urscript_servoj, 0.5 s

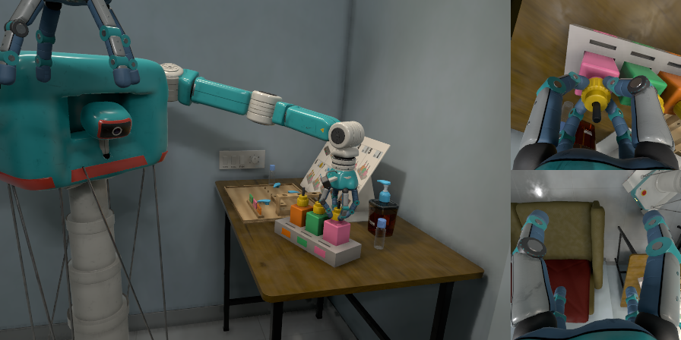R joints 110 63 -83 71 -68 106 123, 511 -320 1216, 0 0 -100, 0 100 0, 126, tips 0 -73 123, 72 0 123, 0 72 123, -72 0 123. L joints 71 38 -64 43 -99 82 -125, 610 324 869, 0 -1 -100, -80 -60 1, 26, tips 0 20 123, 20 0 122, 0 -20 122, -20 0 123. Torso joints 459. Base. Camera 895 -562 1222, -51 82 -26, 84 53 3
servoj([1.9258, 1.1075, -1.4406, 1.2412, -1.1854, 1.8449, 2.1458]) # right
rq_move(0) # right
set_thumb([0.000, -0.073, 0.123]) # right
set_index([0.072, 0.000, 0.123]) # right
set_middle([0.000, 0.072, 0.123]) # right
set_ring([-0.072, 0.000, 0.123]) # right
servoj([1.2335, 0.6597, -1.1252, 0.7545, -1.7295, 1.4375, -2.1859]) # left
rq_move(202) # left
set_thumb([0.000, 0.020, 0.123]) # left
set_index([0.020, 0.000, 0.122]) # left
set_middle([0.000, -0.020, 0.122]) # left
set_ring([-0.020, 0.000, 0.123]) # left
set_torso([0.459])
set_base([0.000, 0.000, 0.0000])

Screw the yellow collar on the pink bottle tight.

servoj([1.9258, 1.1027, -1.4414, 1.2339, -1.1863, 1.8458, 2.1430]) # right
servoj([1.2368, 0.6539, -1.1587, 0.7397, -1.7064, 1.4186, -2.8864]) # left
rq_move(231) # left
set_thumb([0.000, -0.008, 0.106]) # left
set_index([-0.015, 0.000, 0.096]) # left
set_middle([0.000, 0.015, 0.097]) # left
set_ring([0.017, 0.000, 0.097]) # left
set_base([0.000, 0.000, 0.0002])
